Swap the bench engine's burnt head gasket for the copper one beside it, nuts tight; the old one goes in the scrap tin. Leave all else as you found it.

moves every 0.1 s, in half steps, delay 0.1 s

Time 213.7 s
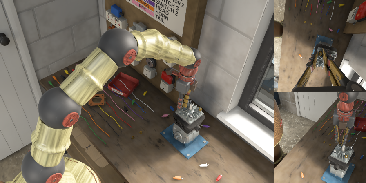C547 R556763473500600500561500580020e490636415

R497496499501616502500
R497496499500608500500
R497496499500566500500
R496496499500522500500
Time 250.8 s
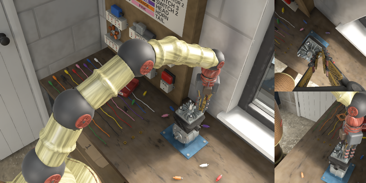C547 R578763472500600500599500488012e502645416

hold
hold
R497496497500454500500
R497496497500408500500
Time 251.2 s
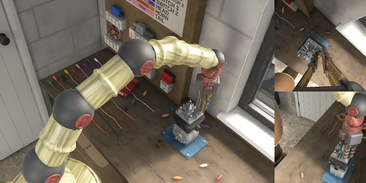C547 R578763472500600500600500501011e502645416

R497496497499394498500
R497496497501392497500
R497496499500392500500
R497496499500392500500
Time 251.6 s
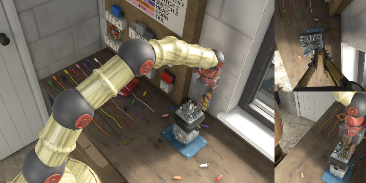C547 R578763472500600500575500566011e502645416

R497494499500392500500
R497494499501392497500
R497494499501390497500
R496494499499390498500
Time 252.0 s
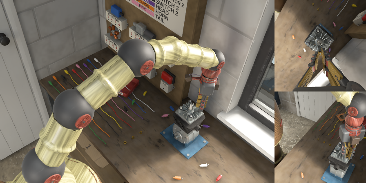C547 R578763472500600500492500600011e502645416

R496494499500392500500
R496494499500392500500
R495494498500392500500
R495494498502392499500
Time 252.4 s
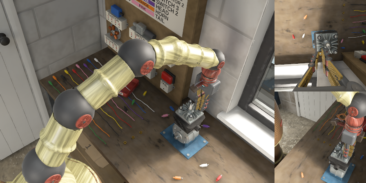C547 R578763472500600500428500570011e502645416

R495494498502392499500
R495494498499392498500
R495494498499392498500
R495494498500390500500
